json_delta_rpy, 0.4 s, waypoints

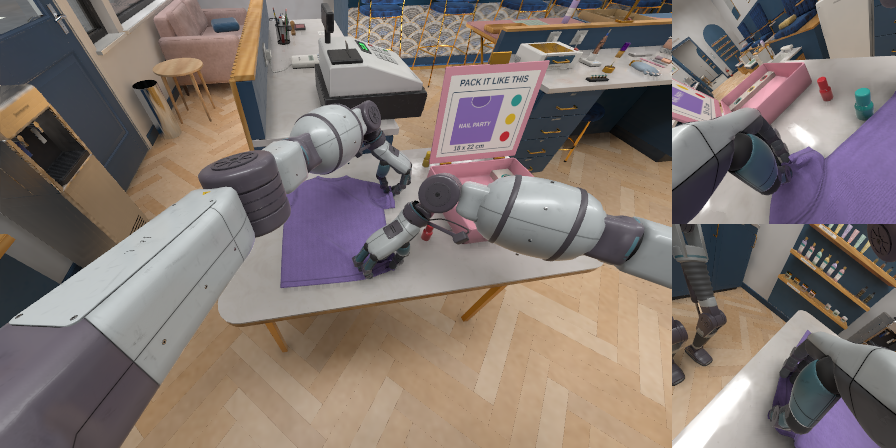R 539 -157 22, 0 0 -100, -21 98 0, 50, tips 22 23 152, 30 93 155, 6 94 154. L 824 -243 35, 0 0 -100, 26 97 0, 2, tips 22 -49 151, 30 -70 153, 6 -72 153. Base. Head -5 50. Camera 200 -6 621, 64 -6 -77, -9 -100 0

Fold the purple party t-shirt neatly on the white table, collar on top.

{"right": {"position": {"x": -7.1, "y": -3.1, "z": -1.6}, "rotation": {"roll": 0.1, "pitch": 0.0, "yaw": -4.9}, "thumb": {"thumb_x": 0.0, "thumb_y": 0.0, "thumb_z": 1.1}, "index": {"index_x": 0.0, "index_y": -1.0, "index_z": 0.0}, "middle": {"middle_x": 0.0, "middle_y": 0.0, "middle_z": -0.8}}, "left": {"position": {"x": 10.3, "y": -1.1, "z": 0.6}, "rotation": {"roll": -0.3, "pitch": -0.2, "yaw": 5.9}, "grip": 0.00, "thumb": {"thumb_x": -0.1, "thumb_y": -3.9, "thumb_z": -0.9}, "index": {"index_x": -0.9, "index_y": 3.6, "index_z": -0.5}, "middle": {"middle_x": 0.0, "middle_y": 1.0, "middle_z": 0.0}}, "base": {"forward": 0.0, "left": -0.1, "turn_left": 0.0}, "head": {"pan": 0.1, "tilt": 0.0}}
